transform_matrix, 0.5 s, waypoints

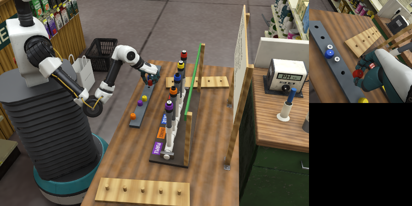R 503 -344 74, 0 0 -100, 98 -18 0, 19, tips 15 28 124, 24 61 125, 6 63 125, -10 41 57, -21 40 52. Base. Camera 31 -1376 906, 33 68 -65, 89 -46 -3
matrix: 0.178 0.984 0.003 0.503 0.984 -0.178 0.002 -0.344 0.003 0.003 -1.000 0.074; gripper: 0.019; thumb: 0.015 0.028 0.124; index: 0.024 0.061 0.125; middle: 0.006 0.063 0.125; ring: -0.010 0.041 0.057; little: -0.021 0.040 0.052
base: 0.000 0.000 0.000

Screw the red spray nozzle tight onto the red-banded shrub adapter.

matrix: 0.151 0.988 0.033 0.572 0.988 -0.151 -0.001 -0.369 0.004 0.033 -0.999 0.169; gripper: 0.004; thumb: 0.016 0.040 0.121; index: 0.023 0.056 0.123; middle: 0.006 0.058 0.123; ring: -0.011 0.042 0.057; little: -0.021 0.041 0.051
